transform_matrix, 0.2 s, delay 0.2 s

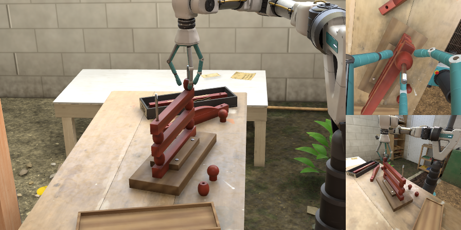R 469 -369 965, 0 0 -100, -94 35 0, 48, tips 0 -30 199, 27 15 199, -26 15 199. Base. Camera 494 1457 1612, 2 -92 -39, -100 0 -4
matrix: -0.351 -0.937 0.003 0.469 -0.937 0.351 0.000 -0.369 -0.001 -0.003 -1.000 0.965; gripper: 0.048; thumb: 0.000 -0.030 0.199; index: 0.027 0.015 0.199; middle: -0.026 0.015 0.199
base: 0.000 0.000 0.000

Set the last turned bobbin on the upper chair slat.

matrix: -0.351 -0.937 0.003 0.469 -0.937 0.351 0.000 -0.370 -0.001 -0.003 -1.000 1.013; gripper: 0.056; thumb: 0.000 -0.034 0.199; index: 0.030 0.017 0.199; middle: -0.030 0.017 0.199
